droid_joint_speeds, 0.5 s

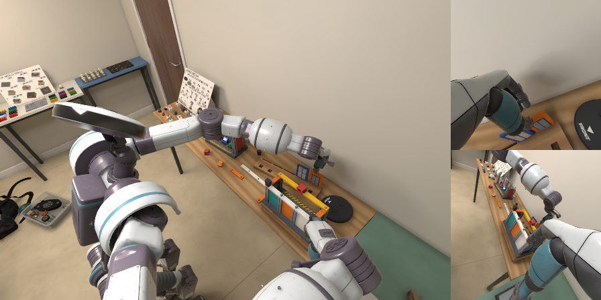R joints 72 122 -49 116 141 -57 -56, 430 -570 343, 0 0 -100, 71 70 0, 119, tips 21 -14 152, 30 130 154, 6 130 154. L joints 115 -12 -96 53 54 -77 82, 876 -297 159, 2 2 -100, -98 -20 -3, 21, tips 21 -37 154, 30 -79 154, 6 -79 155. Torso joints 442. Camera 105 -689 1065, 39 62 -68, 78 -61 -11

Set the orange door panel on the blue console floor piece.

[0.00, 0.00, -0.01, -0.01, 0.00, -0.01, -0.01, 0.00, 0.000, 0.000, 0.000, 0.000, 0.000, 0.000, 0.000, 0.000, 0.000, -0.04, -0.03, 0.04, -0.05, -0.07, -0.02, 0.02, 0.82, 0.000, 0.000, 0.000, 0.000, 0.000, 0.000, 0.000, 0.000, 0.000, -0.001]
